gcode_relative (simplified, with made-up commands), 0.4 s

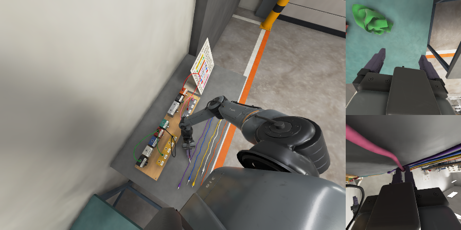R 133 -152 25, -64 50 -57, -61 -79 -1, 12. L 166 628 223, 0 0 -100, 0 -100 0, 94. Base. Head -45 68. Camera 200 -39 975, 26 -26 -93, -71 -71 0

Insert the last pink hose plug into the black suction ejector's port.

T1 G91 G1 X7.7 Y-5.2 Z76.3 A2.3 B-9.7 C3.3 S0.0
